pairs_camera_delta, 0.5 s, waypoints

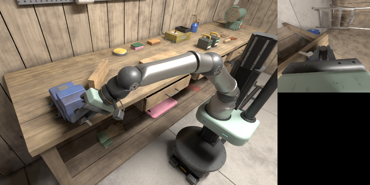R -203 90 506, -78 60 18, -45 -35 -82, 22. Camera 1358, 6 -78 -62

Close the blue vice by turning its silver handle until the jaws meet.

position x=+19 y=-12 z=+12 rotation rx=+0.6 ry=+0.3 rz=-0.3 grip=-5
